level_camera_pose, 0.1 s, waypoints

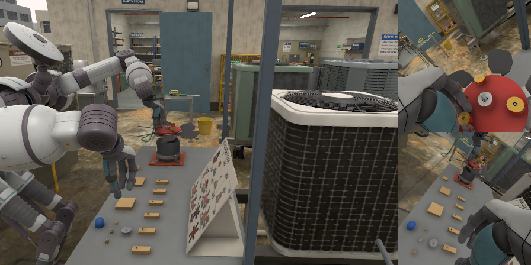R -221 393 665, 0 100 0, 20 0 98, 28, tips 21 34 153, 34 82 155, 9 82 154. L -232 424 1419, 0 100 -1, -20 -1 -98, 22, tips 21 -36 153, 34 -78 154, 9 -78 154. Base. Camera 637, 1 31 95, 100 -2 0
R445598416500600500520500598028t500500500i500500500m500500500 L442606605500600499480499402022t500500500i500500500m500500500 B500500500

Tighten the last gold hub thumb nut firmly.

Ri501500499 L442606605499600500497500400019t500502500i500504500m500502500 B500499501
